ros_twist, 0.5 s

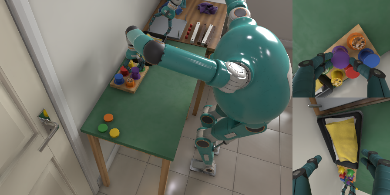R 533 -271 137, 40 32 -86, -92 14 -38, 100, tips 0 -59 146, 12 58 147, -12 57 147. L 560 88 91, -1 0 -100, 71 70 -1, 38, tips 0 28 145, 12 -28 146, -12 -28 146. Base. Camera 181 1010 1009, 21 -62 -76, -94 -33 1

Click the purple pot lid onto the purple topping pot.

right_twist: {linear: {x: 0.000, y: 0.000, z: 0.000}, angular: {x: 0.00, y: 0.00, z: 0.00}}
right_gripper: {position: 0.100}
right_thumb: {thumb_x: 0.000, thumb_y: 0.000, thumb_z: 0.000}
right_index: {index_x: 0.000, index_y: 0.000, index_z: 0.000}
right_middle: {middle_x: 0.000, middle_y: 0.000, middle_z: 0.000}
left_twist: {linear: {x: 0.002, y: -0.013, z: -0.011}, angular: {x: -0.01, y: 0.01, z: 0.00}}
left_gripper: {position: 0.023}
left_thumb: {thumb_x: 0.000, thumb_y: 0.000, thumb_z: 0.000}
left_index: {index_x: 0.000, index_y: 0.000, index_z: 0.000}
left_middle: {middle_x: 0.000, middle_y: 0.000, middle_z: 0.000}
cmd_vel: {linear: {x: 0.000, y: 0.000}, angular: {z: 0.000}}
